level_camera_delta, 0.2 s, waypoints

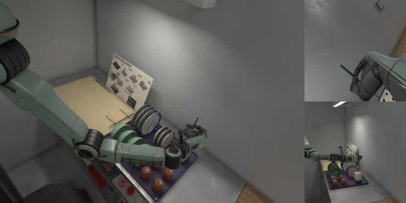R 328 654 646, 6 16 99, 100 6 -7, 0, tips 23 45 129, 26 64 131, 8 53 80, -13 50 71. Base. Camera 1729, 10 63 77, 99 -16 0

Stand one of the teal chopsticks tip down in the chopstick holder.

R500506494500499500501t501503499i500498499m500500500r500500500 B500500500
